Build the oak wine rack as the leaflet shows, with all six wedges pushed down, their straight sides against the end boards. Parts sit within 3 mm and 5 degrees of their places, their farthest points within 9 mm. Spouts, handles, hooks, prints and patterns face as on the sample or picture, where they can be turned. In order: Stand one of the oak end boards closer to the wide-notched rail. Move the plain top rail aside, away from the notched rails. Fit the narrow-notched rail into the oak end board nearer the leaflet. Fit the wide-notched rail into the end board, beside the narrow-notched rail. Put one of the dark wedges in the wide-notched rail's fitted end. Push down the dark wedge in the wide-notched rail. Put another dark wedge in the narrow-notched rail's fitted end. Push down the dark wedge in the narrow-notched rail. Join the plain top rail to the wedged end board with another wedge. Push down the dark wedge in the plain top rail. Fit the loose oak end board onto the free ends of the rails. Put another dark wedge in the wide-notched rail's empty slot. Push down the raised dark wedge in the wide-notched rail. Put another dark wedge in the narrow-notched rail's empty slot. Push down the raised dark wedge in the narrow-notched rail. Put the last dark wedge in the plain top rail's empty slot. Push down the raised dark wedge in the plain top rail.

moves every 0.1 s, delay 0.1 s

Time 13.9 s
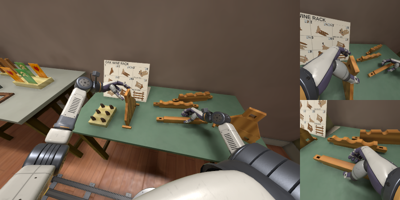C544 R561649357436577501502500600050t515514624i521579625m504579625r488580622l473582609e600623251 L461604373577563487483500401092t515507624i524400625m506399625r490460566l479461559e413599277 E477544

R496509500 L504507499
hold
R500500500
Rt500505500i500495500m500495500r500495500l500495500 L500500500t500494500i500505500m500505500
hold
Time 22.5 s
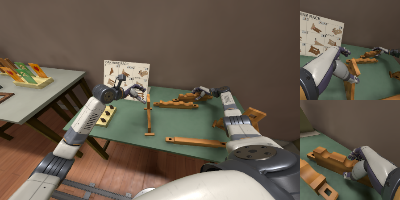C544 R597646415450586513483475595048t515515625i521578626m504578625r487579622l472581609e597599312 L491596359578562504506499400091t515506625i524401625m506400625r490460566l478461560e415607271 E477544

Rt500505500i500495500m500495500r500495500l500495500
Rt500505500i500495500m500495500r500495500l500495500
Ri500494500m500495500r500494500l500495500
R500500500t500505500i500494500m500495500r500494500l500495500
Rt500501500i500494500m500495500r500494500l500495500
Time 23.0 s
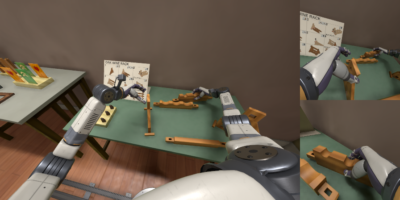C544 R596646415450586513483476596034t515522625i521570626m504570625r487570622l472573609e597599312 L491596359578562504506499400091t515506625i524401625m506400625r490460566l478461560e415607271 E477544

Ri500499500m500495500r500494500l500495500
Rm500495500r500494500l500495500
Rt500508498i499495498m500499499l500494500
Rt501521495i499488497m500497498r500497499
Rt502532490i499483496m500494497r501496498
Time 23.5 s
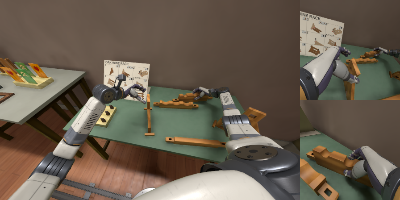C544 R596646415450586513483476596030t515522625i521568625m504566625r487563622l472565609e597599312 L491596359578562504506499400091t515506625i524401625m506400625r490460566l478461560e415607271 E477544

Rt503534488i500482495m500492497r501495498l500498500
R500499500
R500492500i499481494l500498499
R499483500t501532489l500498499
R494471502
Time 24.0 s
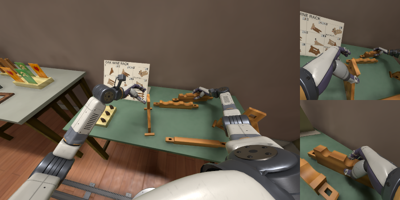C544 R596645415450586513483476596027t516524625i521568626m504566625r488563622l472563609e598600311 L490596359578562504506499400091t515506625i524401625m506400625r490460566l478461560e415607271 E477544

R487463503
R477460497500501500500
R468461489500502500500
R461468474
R459475462501501501500
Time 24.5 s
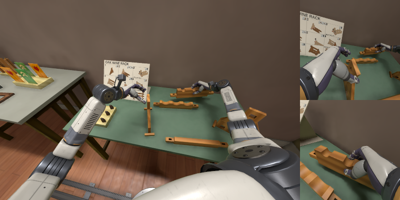C544 R586628412451586514485476596027t516524625i520567626m504565625r488563622l472562609e604603301 L491596359578562504506499400091t515506625i524401625m506400625r490460566l478461560e415607271 E477544

R462483452500501501500
R465490446500502501500
R471498442
R475503440500501501500
R480508439500501501500t500533488
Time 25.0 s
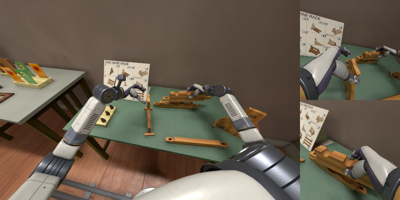C544 R569624387451586515488476596027t516524625i520567626m504565625r488563621l472562609e612610276 L490596359578562504506499400091t515506625i524401625m506400625r490460566l478461560e415607271 E477544

R481513439500501501500
R481517440500501500500
R480519444500501500500
R478521450500501500500
R477521457
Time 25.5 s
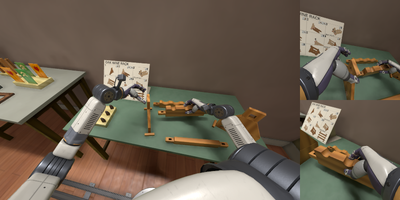C544 R559632358452586517491476597027t515524625i520567626m504565625r488563622l472562609e607617247 L490596359578562504506499400091t515506625i524401625m506400625r490460566l478461560e415607271 E477544

R479520468
R483518479500500501500
R488517489
R492515495
R496509499
